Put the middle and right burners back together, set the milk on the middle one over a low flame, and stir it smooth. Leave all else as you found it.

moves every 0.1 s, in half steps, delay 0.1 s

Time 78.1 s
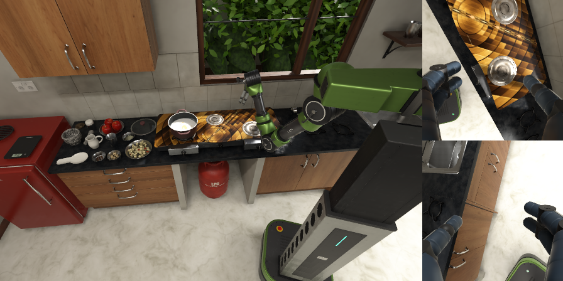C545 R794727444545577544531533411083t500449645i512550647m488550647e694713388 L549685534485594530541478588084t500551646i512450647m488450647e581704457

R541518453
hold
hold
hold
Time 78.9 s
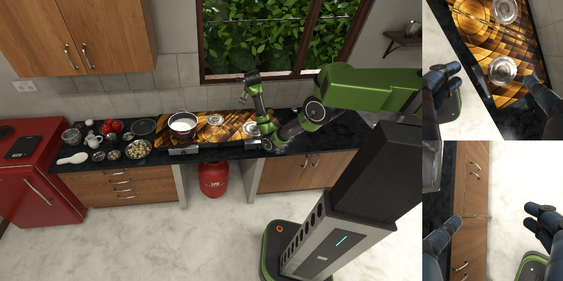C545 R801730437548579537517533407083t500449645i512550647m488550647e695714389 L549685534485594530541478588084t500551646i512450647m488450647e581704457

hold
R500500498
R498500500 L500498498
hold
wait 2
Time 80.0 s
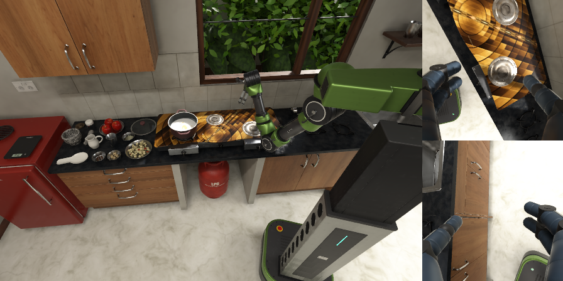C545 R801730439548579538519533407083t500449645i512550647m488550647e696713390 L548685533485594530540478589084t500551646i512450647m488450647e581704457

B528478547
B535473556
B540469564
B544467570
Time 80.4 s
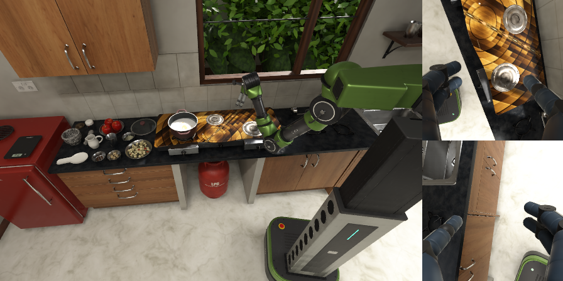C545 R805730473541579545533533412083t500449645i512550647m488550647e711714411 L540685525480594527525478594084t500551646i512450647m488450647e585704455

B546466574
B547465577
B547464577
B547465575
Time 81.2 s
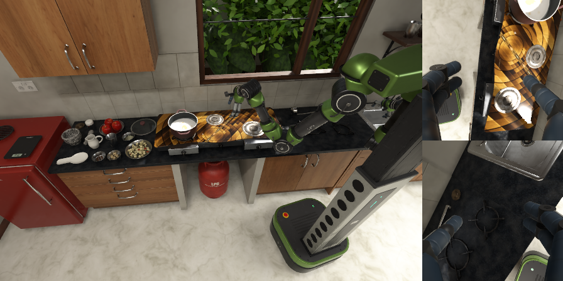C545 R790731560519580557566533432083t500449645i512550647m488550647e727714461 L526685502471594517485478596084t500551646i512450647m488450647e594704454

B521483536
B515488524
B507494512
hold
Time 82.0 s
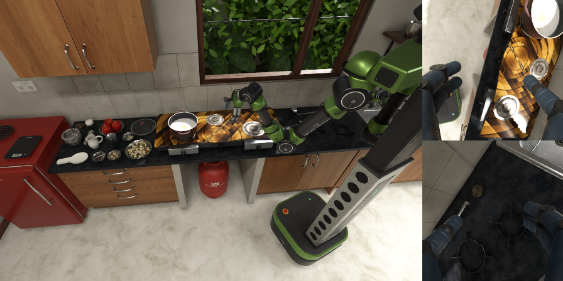C545 R778730582512579560573533441083t500449645i512550647m488550647e728713477 L523685492469594513474478594084t500551646i512450647m488450647e597704455

hold
hold
hold
hold
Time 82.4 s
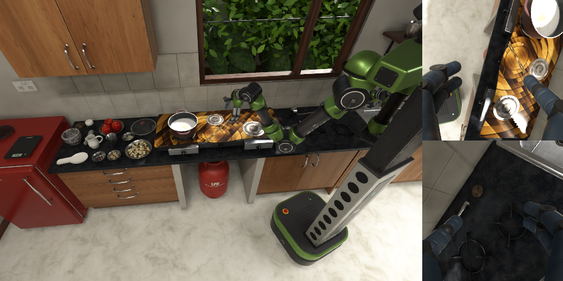C545 R778731583512580559573533441083t500449645i512550647m488550647e728714477 L523686493469594513474478594084t500551646i512450647m488450647e597704455

hold
hold
hold
hold
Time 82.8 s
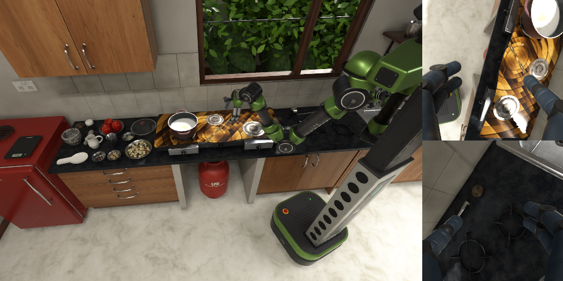C545 R778730583512579559573533441083t500449645i512550647m488550647e728713477 L523685493469594513474478594084t500551646i512450647m488450647e597704455

R502508500e500508500 L502506498e500508500
R502518498e500518500 L504516497e500518500
R502532498e500534500 L504532497e500534500
R502546498e500546500 L502544500e500546500
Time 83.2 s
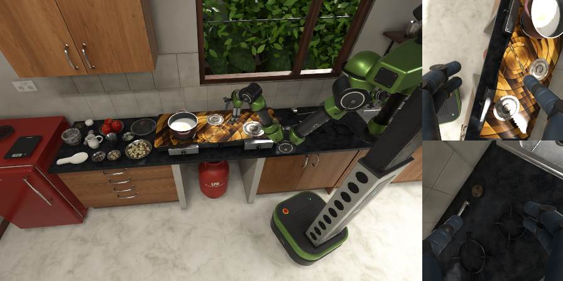C545 R778732583512579559573533441083t500449645i512550647m488550647e728714477 L523687493469594513474478594084t500551646i512450647m488450647e597705455

R502558500e500554500 L502558500e504556499
R502568500e498556498 L502566500e508560498
R502566500e500556498 L504564497e506560499
R504560497e500556500 L504558497e504558499
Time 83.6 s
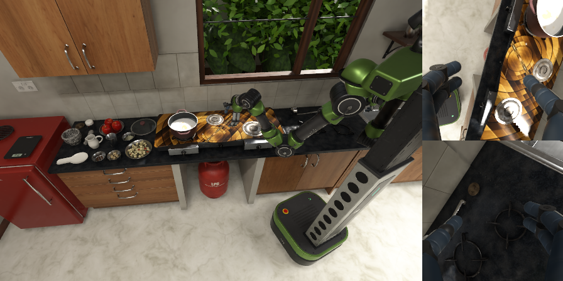C545 R778742583512579559573533441083t500449645i512550647m488550647e728724477 L523697493469594513474478594084t500551646i512450647m488450647e598716454

R504556497e500556500 L502554498e500556500
R502556498e500556500 L502554498e500556500
R502556500e500556500 L502556500e500556500
R502554500e500556500 L502554500e500556500
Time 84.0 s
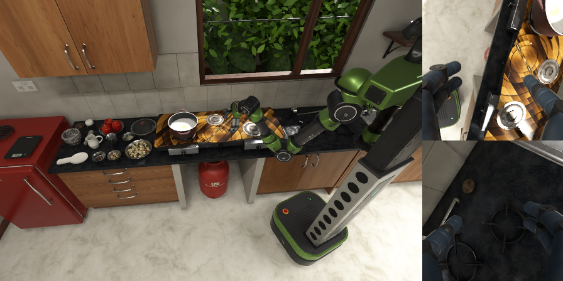C545 R778751583512579559573533441083t500449645i512550647m488550647e728733477 L523706493469594513474478594084t500551646i512450647m488450647e599725454

R502554500e500556500 L502554500e500556500
R502554500e500556500 L502554498e500556500
R502556498e500556500 L504554497e500556500
R502554498e500556500 L504552497e498556500
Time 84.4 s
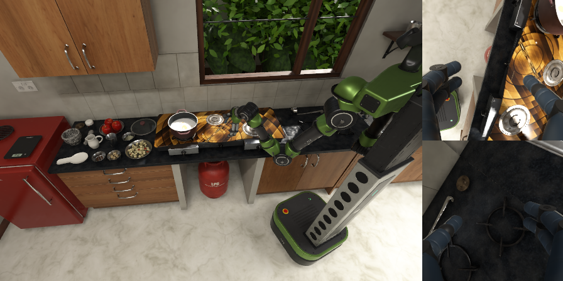C545 R778759583512579559573533441083t500449645i512550647m488550647e728740477 L523714493469594513474478594084t500551646i512450647m488450647e599731454

R502554498e500556500 L504552499e498556500
R502556500e500556500 L502554500e500556500
R502556500e500556500 L502554500e500556500
R502554500e500556500 L502554498e498556500
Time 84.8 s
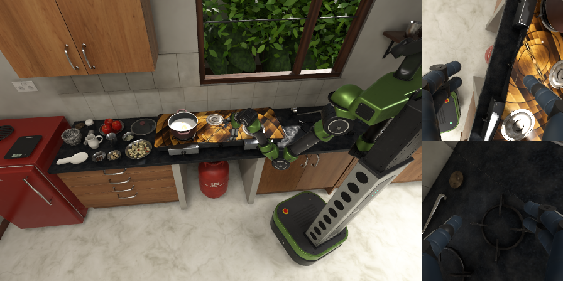C545 R778768583512579559573533441083t500449645i512550647m488550647e728749477 L523723493469594513474478594084t500551646i512450647m488450647e598740454

R502548500e502558502 L502548498e494554501
R502538500e503554504 L502538498e490548502
R502526500e502538502 L502524500e490532502
L502510500
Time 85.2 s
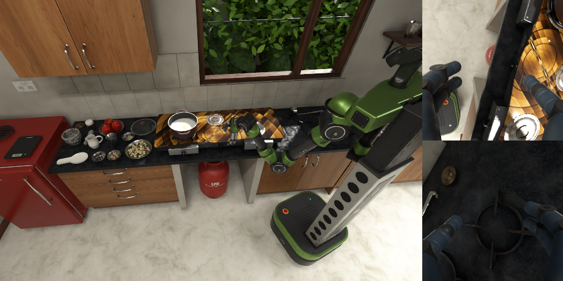C545 R778777583512579559573533441083t500449645i512550647m488550647e728760477 L523732493469594513474478594084t500551646i512450647m488450647e597751455

R502506498
hold
hold
R497502547494500501500
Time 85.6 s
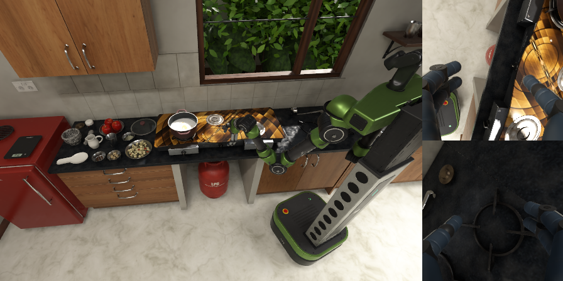C545 R778778583512579559573533441083t500449645i512550647m488550647e728761477 L523733493469594513474478594084t500551646i512450647m488450647e597751455

R493500595488500502500
R489500637484500503500
R487498649485500505500
R486498654485500505500
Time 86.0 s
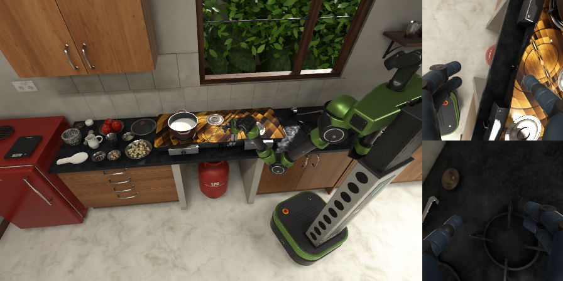C545 R776778600511584553573529438083t500449645i512550647m488550647e740762490 L523733493469594513474478594084t500551646i512450647m488450647e597751455

R486496654485500505500
R486496654482500504500
R484496654482500504500
R484496654484500503500
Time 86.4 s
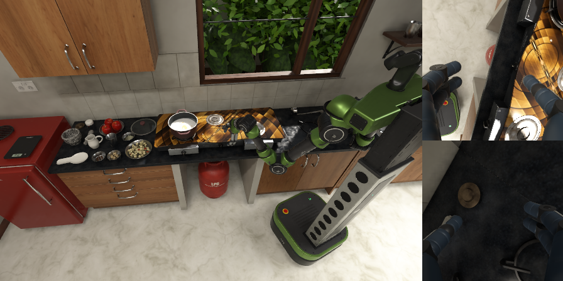C545 R774778625509589545572525436083t500449645i512550647m488550647e750759513 L523733493469594513474478594084t500551646i512450647m488450647e597751455

R485496648485500505500
R491496606
R495496558
R500498520498500500500
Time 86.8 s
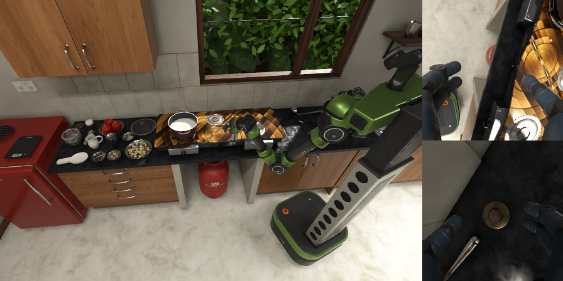C545 R772778644508592538572522434083t500449645i512550647m488550647e754752531 L523733493469594513474478594084t500551646i512450647m488450647e597751455

hold
hold
hold
R496518501486500503500t500501500i500499500m500499500
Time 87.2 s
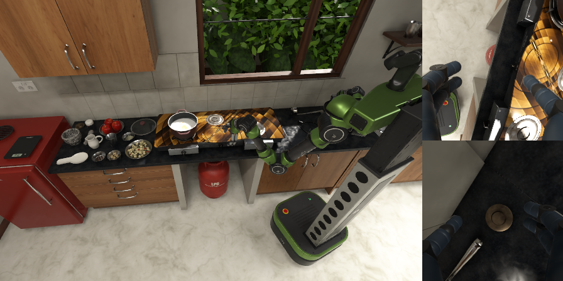C545 R772778645508592538572521434083t500449645i512550647m488550647e754752532 L523733493469594513474478594084t500551646i512450647m488450647e597751455

R490536500471500506500
R486550501458500506500
R484556501453500508500
R486556501455500507500
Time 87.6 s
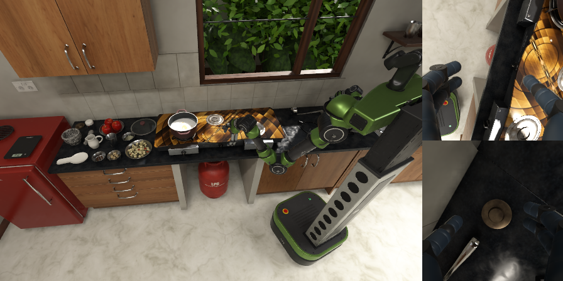C545 R770784645505597523572513431082t500450645i512549646m488549646e755749537 L523733493469594513474478594084t500551646i512450647m488450647e597751455

R488554500458500506500
R489550498471500506500
R493548497480500504500
R497548496
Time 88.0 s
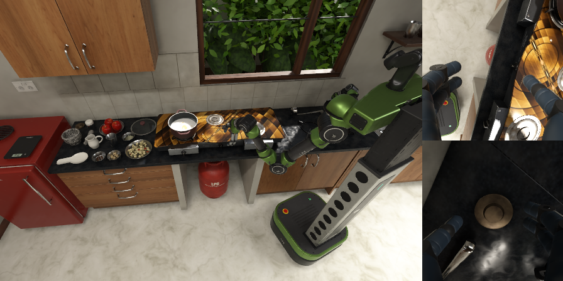C545 R768793644502600502571500430082t500450645i512549646m488549646e756742547 L523733493469594513474478594084t500551646i512450647m488450647e597751455

R500544498
R500532498
hold
hold
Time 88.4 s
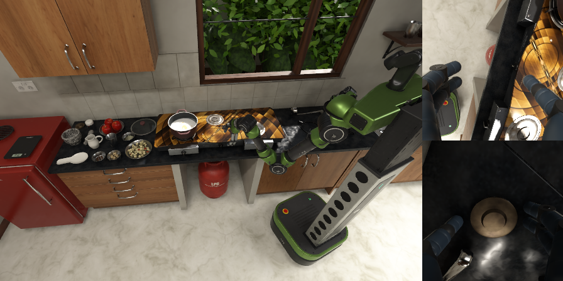C545 R767799644501600499571499430081t500451645i512549646m488549646e757740549 L523733493469594513474478594084t500551646i512450647m488450647e597751455

Rt500499500
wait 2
Rt500503500i500497500m500497500
R502504498t500510500i500493500m500493500
Rt500520499i500485500m500485500
Rt500530495i500477498m500477498
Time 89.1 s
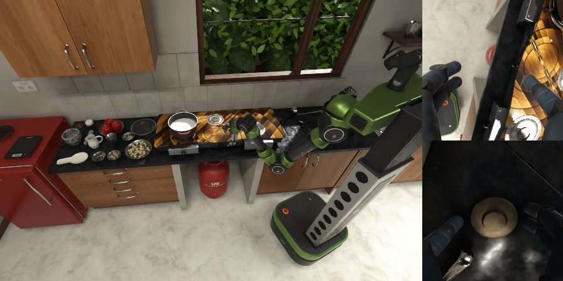C545 R767799644501600500571499430078t500452645i512547646m488547646e757740549 L523733493469594513474478594084t500551646i512450647m488450647e597751455

Rt500531493i500476496m500476496
Rt500527492i500476495m500474495
Ri500476495
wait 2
R497460496498500502500 L542494526513518502500
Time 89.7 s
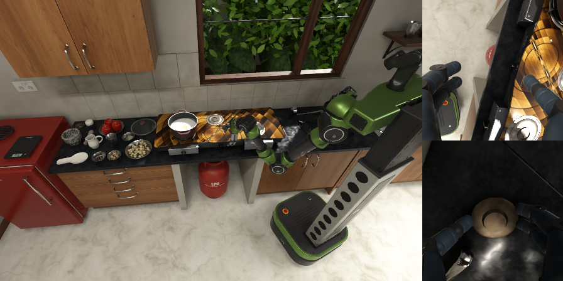C545 R768799644501600499571498430055t500466644i512537646m488539646e757740549 L523733493469594513474478594084t500551646i512450647m488450647e597751455

R488418492497498507500 L580488553525538503500
R468386484493494518500 L613484573534554505500
R445382470488490531500 L624484579538560505500
R418398457484488540500 L627484582540562504500
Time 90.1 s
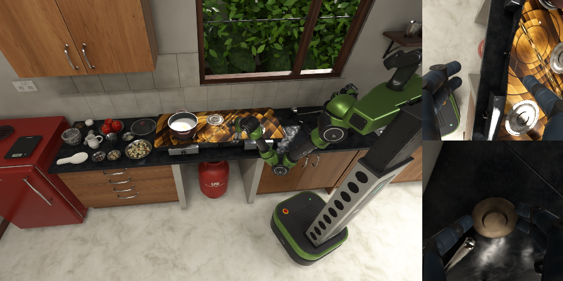C545 R766790644498600498572500431055t500466644i512537646m488538646e757740549 L533731500470592527489469594084t500551646i512450647m488450647e602754454

R398414451480486545500 L628484586541562502500
R385428446481486547500 L628484588541562502500
R380436443479484549500 L628484588541562502500
R378438441479484549500 L628484586542564504500
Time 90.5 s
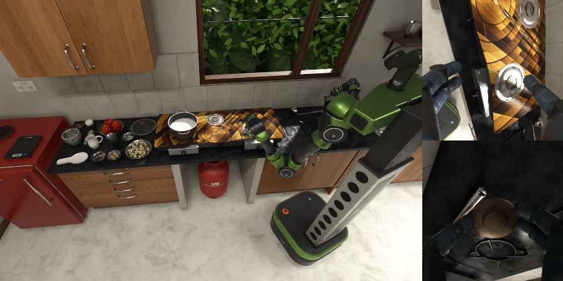C545 R751776636476596488576510435055t500466644i512537646m488538646e756740550 L553729515482582554521450584084t500551646i512450647m488450647e612758452

R377440439479484549500 L626484587542564504500
R377440439479486549500 L626484587542564504500
R376442439479486549500 L626484589541562502500
R374442440479484549500 L626484589541562502500
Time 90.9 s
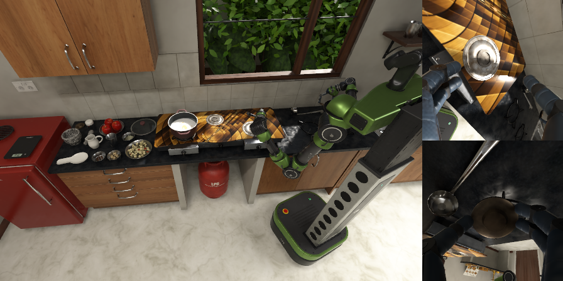C545 R731766627454585475576524440055t500466644i512537646m488538646e753742548 L573726530502568573548435559084t500551646i512450647m488450647e620760453

R374442440480484551500 L624484589541562502500
R374442440480484551500 L625486591542564504500
R376442439480486551500 L625486591542564504500
R376442439479486549500 L625486591542562504500
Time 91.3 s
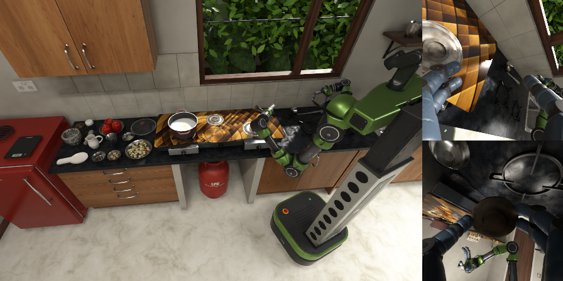C545 R710757617436567462573537443055t500466644i512537646m488538646e748745545 L594723545527551581564427524084t500551646i512450647m488450647e623760456

R376442439479486549500 L627484593541562502500
R376444439479484549500 L627484593541562502500
R376444439479484549500 L620484588539560502500
R376444439479486549500 L588488564529544502500
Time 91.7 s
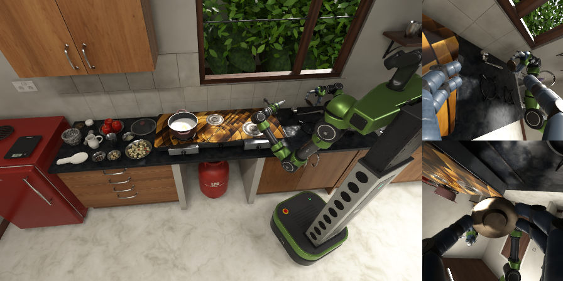C545 R690747607425543450566549443055t500466644i512537646m488538646e741748541 L614721560554534577567428485084t500551646i512450647m488450647e621758464

R374444440479486549500
R373444438481486549500
R373444438481486549500
R373446438481486549500 L502498498
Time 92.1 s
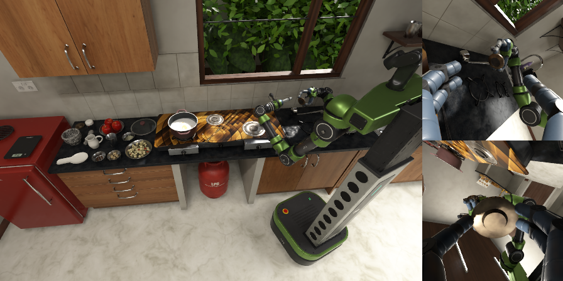C545 R669738598422516440556559443055t500466644i512537646m488538646e734750536 L625719569568526569563431464084t500551646i512450647m488450647e620755473

R374446440479486547500
R374446440479486547500
R380448443480486545500
R414462458486492533500
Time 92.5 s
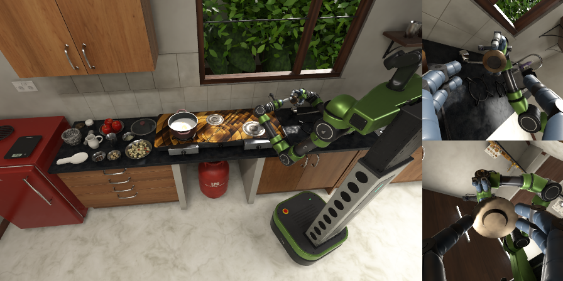C545 R649729588426489433545566440055t500466644i512537646m488538646e726751533 L626719569568526569563432463084t500551646i512450647m488450647e620755473

R452478475
hold
R497496495498500502500
hold
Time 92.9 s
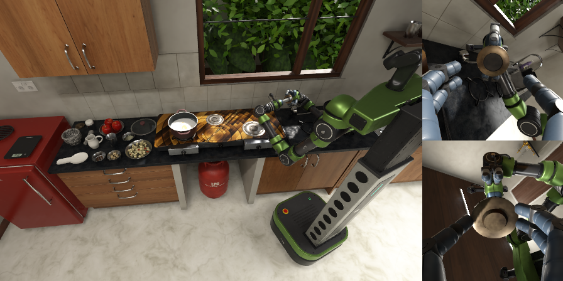C545 R638724583431475432537568437055t500466644i512537646m488538646e720751532 L625719569568526569563432463084t500551646i512450647m488450647e620755473

hold
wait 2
R502496498
L500498498
hold
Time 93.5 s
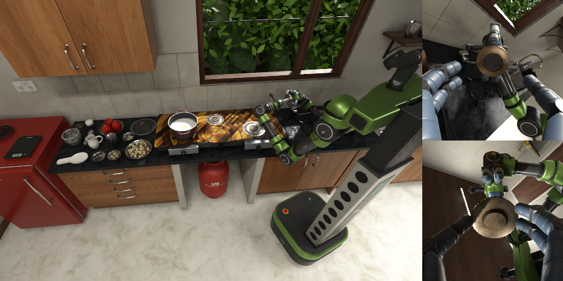C545 R638724583432474432537568437055t500466644i512537646m488538646e720751532 L625719569568526569563432463084t500551646i512450647m488450647e620755473

hold
hold
L515504511
L528510525
L540512537
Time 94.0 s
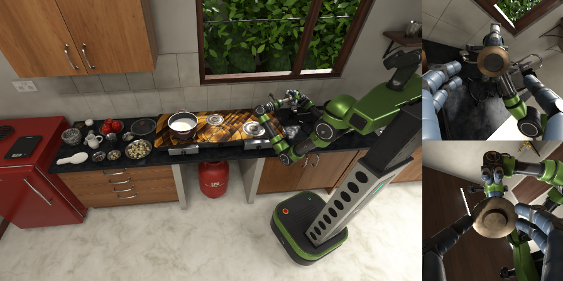C545 R638723583431474432537568437055t500466644i512537646m488538646e720751532 L627720570568526569563432463084t500551646i512450647m488450647e621755473

L543514540
L545514540
L540514539
L530510527
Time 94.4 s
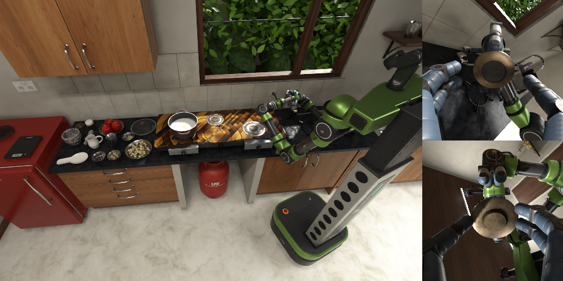C545 R638723583432474432537568437055t500466644i512537646m488538646e720751532 L633722576568526569563431463084t500551646i512450647m488450647e622755475

hold
hold
Lt500497500i500503500m500503500
Lt500489500i500511500m500511500
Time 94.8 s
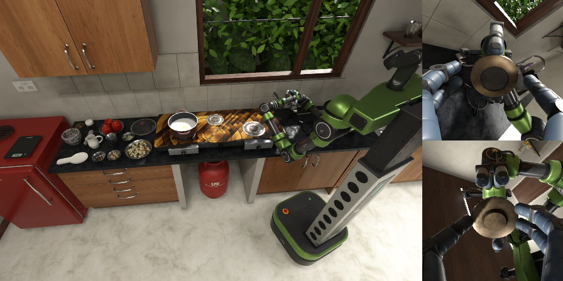C545 R638723583432474432537568437055t500466644i512537646m488538646e720751532 L635723579568526569563432463083t500551646i512450647m488450647e623755477

Lt500489500
Lt500489500i500511500m500511500
Lt500488500i500512500m500512500
Lt500497499i500501499m500501499
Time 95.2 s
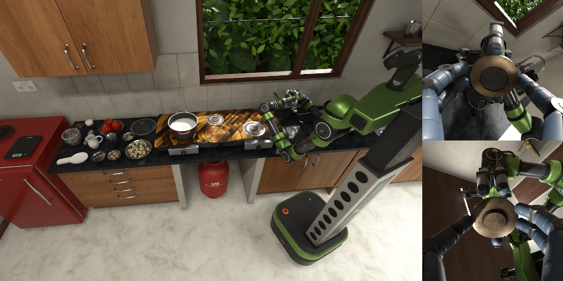C545 R638724583431474432537568437055t500466644i512537646m488538646e720751532 L635723579568526569563432463061t500540646i512462647m488462647e623755477

Lt500489498i500505499m500505499
Lt500479495i500513497m500512497
Lt500472492i500519496m500518496
hold
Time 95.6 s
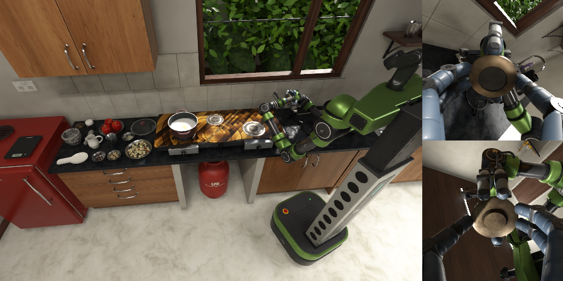C545 R638724583431474432537568437055t500466644i512537646m488538646e720751532 L636723579568525569563432463056t500538645i512464646m488465646e623755477

Lt500470492i500523495m500522495
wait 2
Rt500514497i500488498m500487498
Rt500499500i500499500m500499500
Rt500499500i500501500m500501500
Rt500498500i500502500m500503500
Rt500497500i500503500m500503500
Rt500491500i500507500m500507500
Rt500491501i500507500m500505500
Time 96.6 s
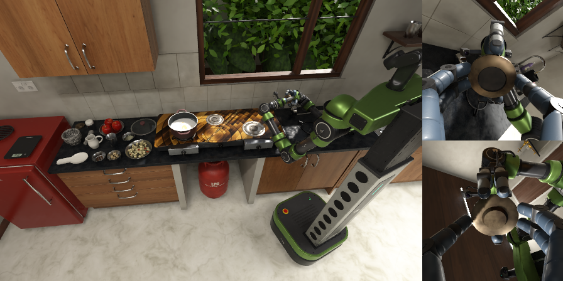C545 R638723583432474432537568437061t500463644i512541646m488541646e720751532 L635723579568526569563431463055t500537645i512464646m488465646e623755476

Ri500504500m500503500
Ri500501500
Ri500499500
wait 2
R517504513 L492494489
R535512530 L482490481
